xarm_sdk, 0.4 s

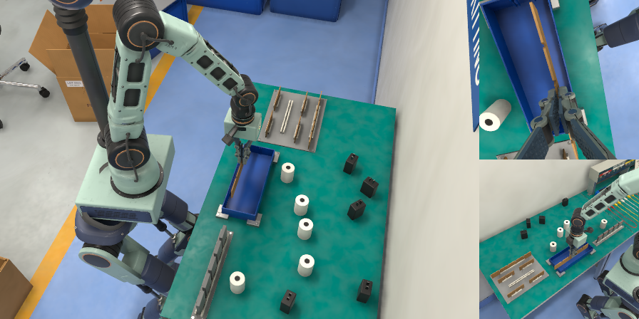R 318 142 894, 0 1 -100, -99 16 0, 2. Base. Camera 405 -733 2000, -7 61 -79, 99 11 0
arm.set_servo_cartesian([317.5, 141.7, 894.0, 179.9, 0.5, -99.2])
arm.set_gripper_position(10)
base.move(0.0, 0.0, 0.0)

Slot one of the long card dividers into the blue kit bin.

arm.set_servo_cartesian([311.5, 113.2, 883.9, 180.1, 0.1, -99.2])
arm.set_gripper_position(0)
base.move(-0.2, -0.1, 0.0)
